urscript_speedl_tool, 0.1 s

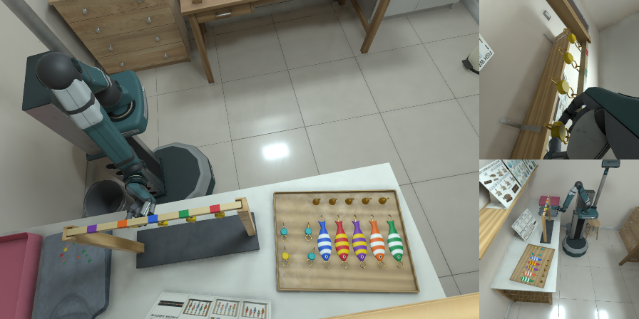R -372 731 122, -17 -19 -97, 89 -46 -7, 13, tips 17 27 106, 17 66 108, 6 44 68. Base. Camera 1908, -9 91 40, 99 10 0

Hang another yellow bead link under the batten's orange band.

speedl(in_tool([0.000, 0.000, 0.000, 0.00, 0.00, 0.00]), a=5)
rq_move(215)
set_thumb([-0.004, -0.020, 0.005])
set_index([0.000, 0.021, 0.001])
set_middle([0.000, 0.000, 0.000])
set_base([0.000, 0.000, 0.00])
